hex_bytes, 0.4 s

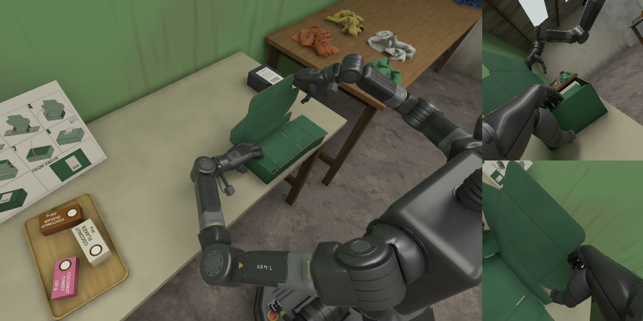R 270 666 829, -18 98 10, -85 -21 48, 52, tips 15 13 124, 21 80 125, 4 81 125, -13 81 122, -28 83 109. L 122 811 611, 49 79 37, -63 61 -48, 61, tips 15 -10 124, 21 -86 126, 4 -85 125, -13 -84 121, -27 -86 109. Base. Camera 1644, 8 79 61, 100 -10 0

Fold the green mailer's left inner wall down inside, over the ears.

8008008008008008007368008008008008008008008008008008008008008008007FD7F380B7DD7F98056837FE7D18007FF7D37FD800800800800842800800841800800800800
